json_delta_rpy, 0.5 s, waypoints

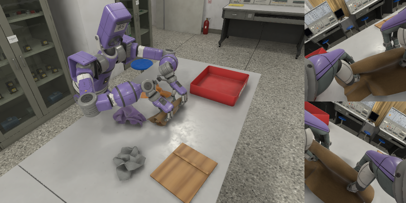R 613 -119 838, 0 14 -99, 100 1 0, 25, tips 15 7 125, 21 46 124, 4 49 125, -13 47 122. L 611 13 838, 1 -14 -99, -100 -1 0, 13, tips 16 -33 122, 21 -62 123, 4 -59 126, -12 -60 122. Base. Camera 1009 -853 1543, -45 67 -59, 84 54 -4

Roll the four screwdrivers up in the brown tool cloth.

{"right": {"position": {"x": 4.4, "y": 0.4, "z": 12.6}, "grip": 0.05, "thumb": {"thumb_x": 2.1, "thumb_y": 36.1, "thumb_z": -6.8}, "index": {"index_x": -1.9, "index_y": -14.3, "index_z": -6.8}, "middle": {"middle_x": 0.0, "middle_y": -9.3, "middle_z": -3.7}, "ring": {"ring_x": 0.1, "ring_y": 0.5, "ring_z": -0.2}}, "left": {"position": {"x": 4.8, "y": -0.1, "z": 12.1}, "rotation": {"roll": 0.0, "pitch": -0.1, "yaw": 0.1}, "grip": 0.00, "thumb": {"thumb_x": 0.1, "thumb_y": -7.5, "thumb_z": -1.1}, "index": {"index_x": 0.0, "index_y": 3.6, "index_z": 0.3}, "middle": {"middle_x": 0.4, "middle_y": 12.1, "middle_z": -2.7}, "ring": {"ring_x": 0.0, "ring_y": 6.6, "ring_z": 0.0}}, "base": {"forward": 0.1, "left": 0.0, "turn_left": 0.0}}
